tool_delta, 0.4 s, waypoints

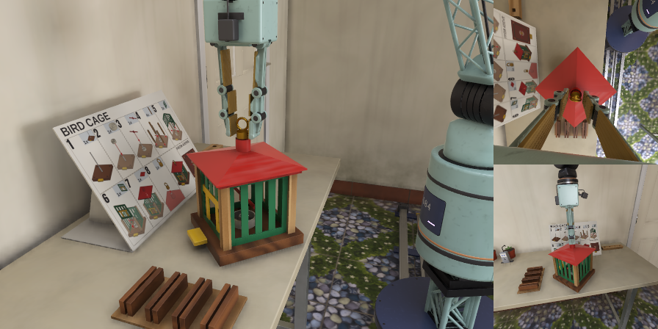R -11 217 771, 0 100 0, 90 0 -44, 39. Base. Camera 475, 0 37 93, 100 1 0

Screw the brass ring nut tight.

R500500500500500427500 B500500500
